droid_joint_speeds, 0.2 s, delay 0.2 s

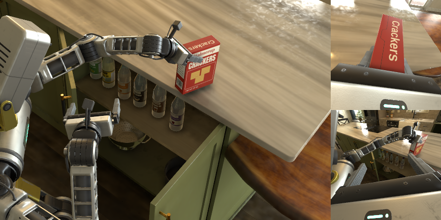R joints 79 39 -15 114 -63 77 -8, 326 -90 1212, 12 97 -22, 98 -8 19, 110. L joints 97 34 -68 76 -145 88 56, 667 300 1080, 77 40 -50, 46 -89 0, 53. Torso joints 264. Camera 364 -1039 2117, 12 71 -69, 99 -10 6

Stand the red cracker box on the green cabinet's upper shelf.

[0.00, 0.00, 0.00, 0.00, 0.00, 0.00, 0.00, 0.00, 0.30, -0.24, -0.43, 0.33, 0.28, 0.36, 0.59, 0.57, 0.000]
